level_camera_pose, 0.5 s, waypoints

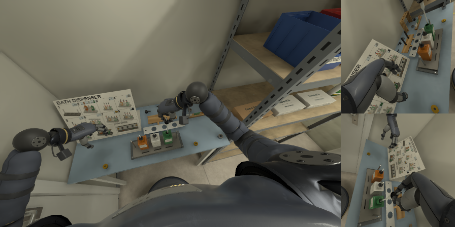R -19 463 287, 0 100 0, -96 0 28, 2, tips 16 34 124, 16 58 125, 7 45 63, -10 43 56, -22 42 51. L -351 524 214, 0 100 0, -52 0 -85, 62, tips 15 -8 125, 24 -85 125, 6 -85 125, -10 -40 66, -21 -39 60. Base. Camera 739, 0 82 57, 100 0 0
R495616322500600500404500528002t500500500i500500500m500500500r500500500l500500500 L412631304500600500448500415062t500500500i500500500m500500500r500500500l500500500 B500500500

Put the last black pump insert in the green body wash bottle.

R495631322498600502404498528000t501512496i502488496l501499500 Li500499500r500500499
